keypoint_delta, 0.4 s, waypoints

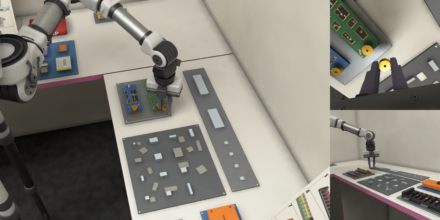R -5 957 925, 0 100 0, 97 0 -25, 20. Base. Camera 1018, 0 73 69, 100 0 0

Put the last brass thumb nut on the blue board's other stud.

R432500573518500483478500515 B500500500
